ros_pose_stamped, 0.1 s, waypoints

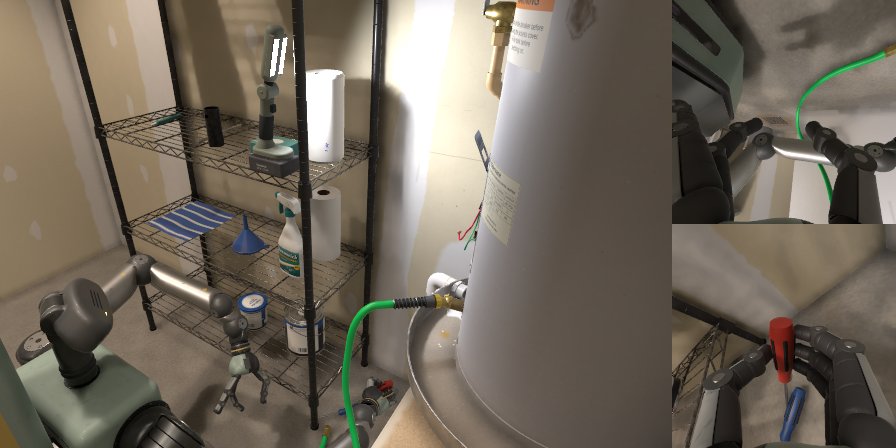R 762 -368 136, 89 16 -43, -14 -80 -59, 20, tips 0 -20 144, 23 18 146, 0 17 146, -23 15 146. L 408 -106 253, -37 -55 -75, 88 -47 -9, 50, tips 0 35 145, 23 -101 131, 0 -33 146, -23 -103 129. Camera -194 -815 1355, 73 49 -48, 55 -83 0
right_pose: {position: {x: 0.7619, y: -0.3684, z: 0.1364}, orientation: {x: -0.817, y: 0.222, z: -0.481, w: 0.230}}
right_gripper: {position: 0.0198}
right_thumb: {thumb_x: 0.0000, thumb_y: -0.0203, thumb_z: 0.1440}
right_index: {index_x: 0.0230, index_y: 0.0181, index_z: 0.1456}
right_middle: {middle_x: 0.0000, middle_y: 0.0172, middle_z: 0.1455}
right_ring: {ring_x: -0.0230, ring_y: 0.0154, ring_z: 0.1462}
left_pose: {position: {x: 0.4076, y: -0.1060, z: 0.2535}, orientation: {x: 0.794, y: 0.495, z: -0.324, w: 0.142}}
left_gripper: {position: 0.0498}
left_thumb: {thumb_x: 0.0000, thumb_y: 0.0348, thumb_z: 0.1445}
left_index: {index_x: 0.0230, index_y: -0.1007, index_z: 0.1309}
left_middle: {middle_x: 0.0000, middle_y: -0.0328, middle_z: 0.1464}
left_ring: {ring_x: -0.0230, ring_y: -0.1027, ring_z: 0.1290}

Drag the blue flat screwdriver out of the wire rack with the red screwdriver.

right_pose: {position: {x: 0.7520, y: -0.3795, z: 0.1363}, orientation: {x: -0.817, y: 0.222, z: -0.479, w: 0.231}}
right_gripper: {position: 0.0048}
right_thumb: {thumb_x: 0.0000, thumb_y: 0.0044, thumb_z: 0.1336}
right_index: {index_x: 0.0230, index_y: 0.0005, index_z: 0.1385}
right_middle: {middle_x: 0.0000, middle_y: 0.0019, middle_z: 0.1395}
right_ring: {ring_x: -0.0230, ring_y: -0.0005, ring_z: 0.1399}
left_pose: {position: {x: 0.4071, y: -0.1058, z: 0.2537}, orientation: {x: 0.793, y: 0.499, z: -0.320, w: 0.140}}
left_gripper: {position: 0.0514}
left_thumb: {thumb_x: 0.0000, thumb_y: 0.0347, thumb_z: 0.1445}
left_index: {index_x: 0.0230, index_y: -0.1032, index_z: 0.1284}
left_middle: {middle_x: 0.0000, middle_y: -0.0329, middle_z: 0.1463}
